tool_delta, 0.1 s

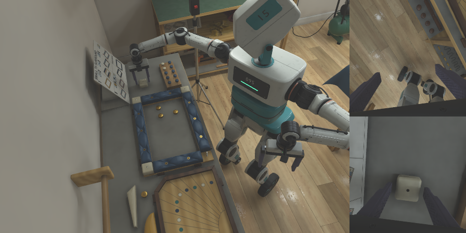R -343 1204 1344, 0 100 0, 98 0 22, 74. L 342 1065 573, 0 100 0, -98 0 20, 128. Base. Camera 1242, -8 76 64, 99 10 0

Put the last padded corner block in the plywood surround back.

R499499500500500500460 L500500500 B500500500
